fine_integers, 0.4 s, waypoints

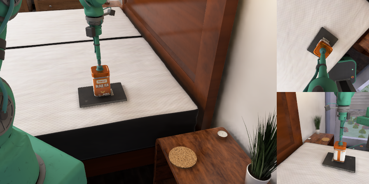R 655 227 181, 0 -1 -100, 0 -100 1, 0. Camera -56 -382 674, 72 42 -55, 51 -86 0
65468,22697,18056,31364,16,-73,0

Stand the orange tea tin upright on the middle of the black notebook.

65417,23111,16492,31434,11,-56,0
